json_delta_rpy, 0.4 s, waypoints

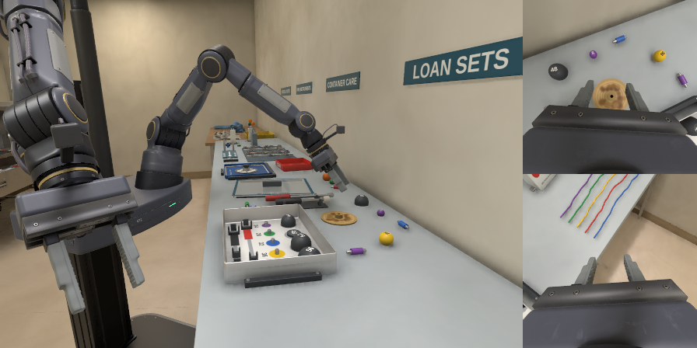R 533 -468 172, 57 -23 -79, -38 -93 0, 51. L 681 251 109, 59 3 -81, 5 -100 0, 59. Base. Camera 807 -670 366, -39 89 -24, 92 39 -3

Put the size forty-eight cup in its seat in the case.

{"right": {"position": {"x": -0.1, "y": 0.2, "z": 0.1}}, "left": {"position": {"x": 37.0, "y": 136.2, "z": -14.9}, "rotation": {"roll": -0.1, "pitch": -0.5, "yaw": 7.7}}, "base": {"forward": -0.1, "left": 0.0, "turn_left": 0.0}}
